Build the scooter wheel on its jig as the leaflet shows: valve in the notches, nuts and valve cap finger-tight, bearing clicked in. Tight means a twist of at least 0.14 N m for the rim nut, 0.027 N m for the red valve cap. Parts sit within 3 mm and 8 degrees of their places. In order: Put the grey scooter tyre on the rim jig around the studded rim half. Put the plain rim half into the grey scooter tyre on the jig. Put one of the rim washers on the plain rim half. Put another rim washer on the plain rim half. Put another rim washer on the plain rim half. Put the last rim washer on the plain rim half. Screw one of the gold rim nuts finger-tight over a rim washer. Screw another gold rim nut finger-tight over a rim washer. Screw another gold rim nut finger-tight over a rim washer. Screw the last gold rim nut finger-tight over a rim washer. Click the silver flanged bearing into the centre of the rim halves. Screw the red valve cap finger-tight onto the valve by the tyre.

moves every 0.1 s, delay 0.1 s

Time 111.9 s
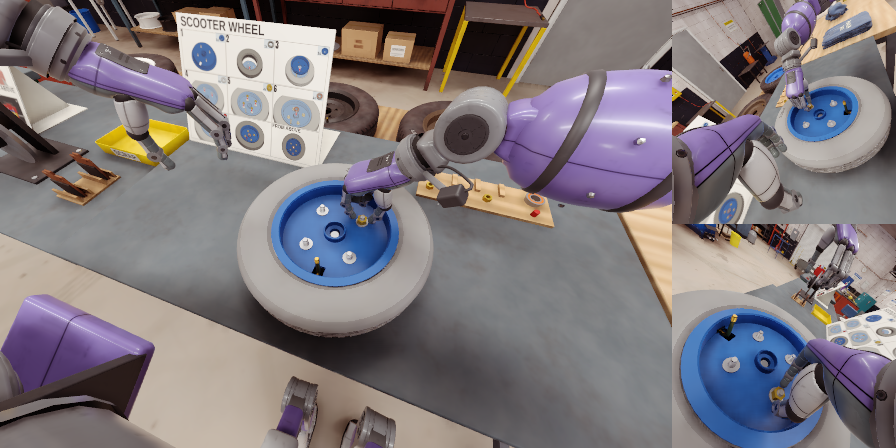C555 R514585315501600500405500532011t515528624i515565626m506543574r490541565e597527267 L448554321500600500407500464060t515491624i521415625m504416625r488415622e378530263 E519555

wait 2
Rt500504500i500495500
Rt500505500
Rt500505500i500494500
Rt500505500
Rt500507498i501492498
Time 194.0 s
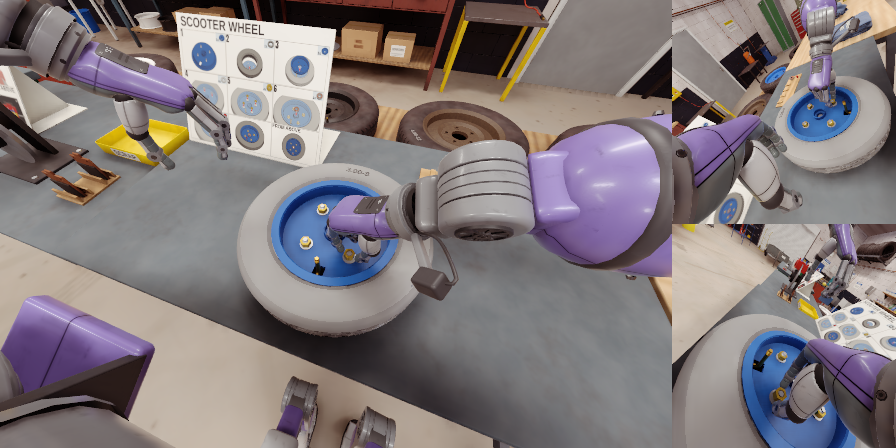C555 R507584295497600502416496554012t514528625i515564625m507545563r490543557e601524263 L448554321500600500407500464060t515491624i521415625m504416625r488415622e378530263 E519555

R501500497500500499500m500498505r500499505
R502502488499500497500m499500507r500499505
R505503489498500497500m500500505r500499504
R511502506m500501504r500499503
R511503520499500499500m500501502
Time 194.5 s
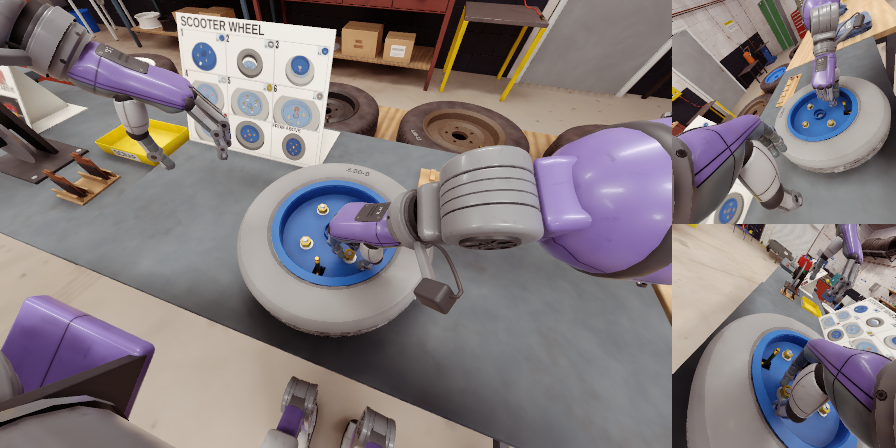C555 R508584292500600500416500554011t514529624i516567626m506543572r490541565e601524263 L448554321500600500407500464060t515491624i521415625m504416625r488415622e378530263 E519555

R498503523
R483500511
R478499492
R487500479
R503500476e507499493
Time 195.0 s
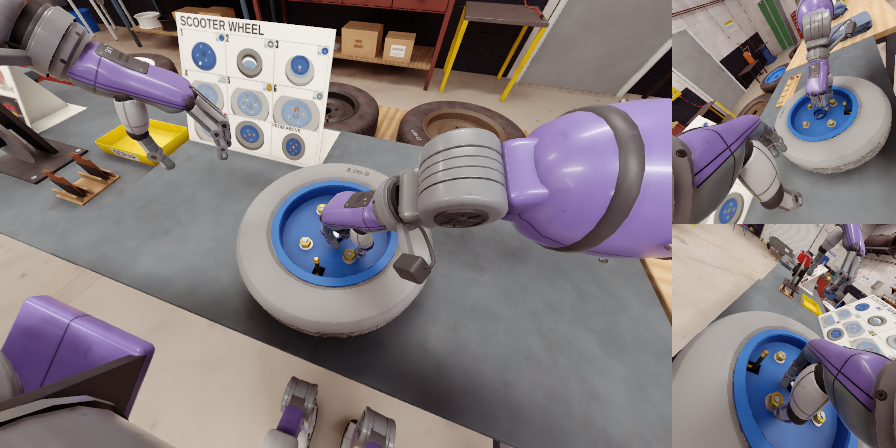C555 R504585296501600500416501554016t508523625i515565625m506544574r490540566e597524267 L448554321500600500407500464060t515491624i521415625m504416625r488415622e378530263 E519555

R516500488t508507499
R520500508t502503500
R514502521t501499500
R499503524t499498500
R484501511t499499500
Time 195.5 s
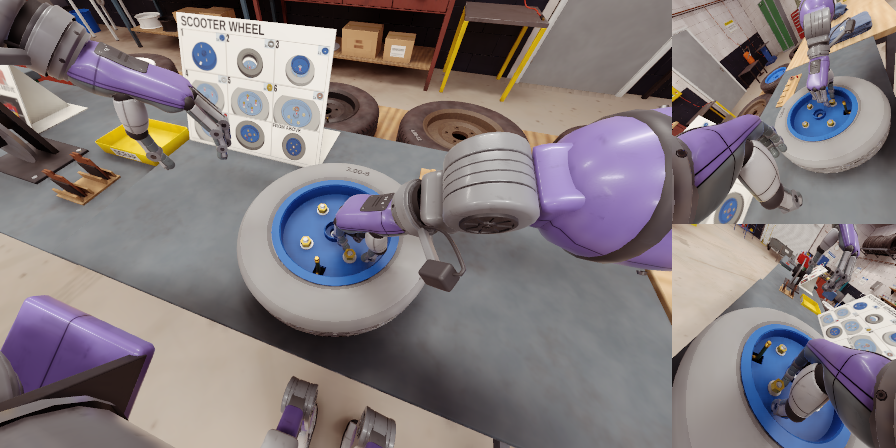C555 R510585297500600499416501554011t516529624i515566626m506544574r490540566e602523263 L448554321500600500407500464060t515491624i521415625m504416625r488415622e378530263 E519555

R479499491
R487499479e494501505
R502500476e508500493
R516500488t506507499e515498485
R521500509t502503500e513497486
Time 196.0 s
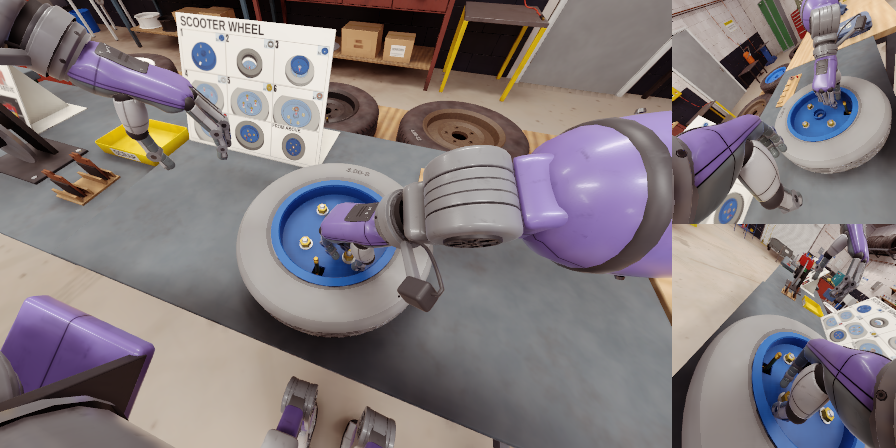C555 R506585292500600500416500554011t514528624i515565625m507544574r490540566e599524266 L448554321500600500407500464060t515491624i521415625m504416625r488415622e378530263 E519555

R514502521t501499500e504498495
R498503523e492500508
R484501511e485500515
R479499492e487501513
R487499479t500499500e494503505
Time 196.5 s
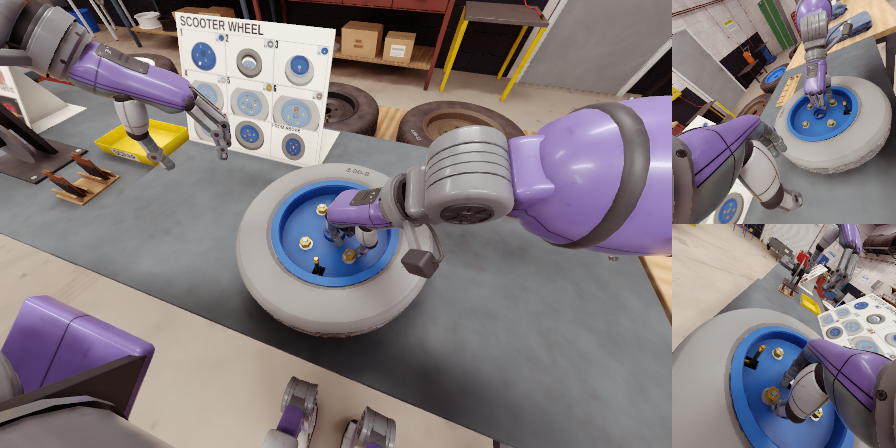C555 R506585299501600499416501554012t514527624i515565625m506544574r490540566e598522266 L448554321500600500407500464060t515491624i521415625m504416625r488415622e378530263 E519555

R502499476t505503500e508501493
R516499488t506506500
R521500508t501502500
R514502521
R499504524
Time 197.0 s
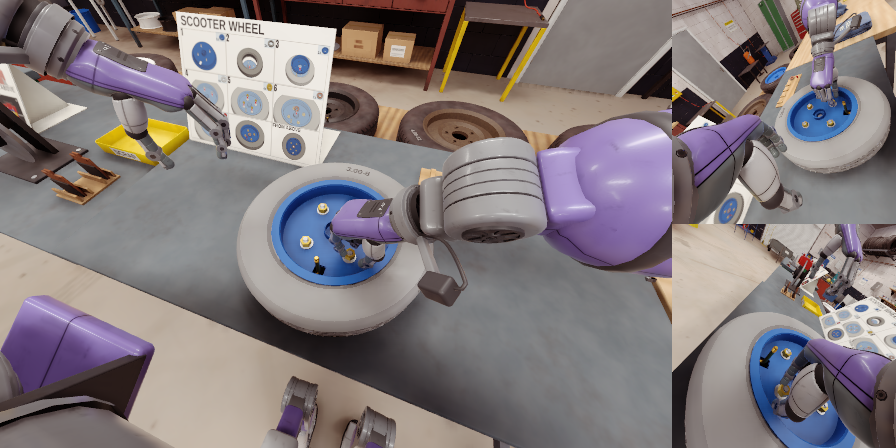C555 R510584295500600500416500554012t516529624i515568626m506544574r490540566e602522263 L448553321500600500407500464060t515491624i521415625m504416625r488415622e378530263 E519555

R484502511
R479499492
R487499479e494499505
R503500476
R516499488t506507499
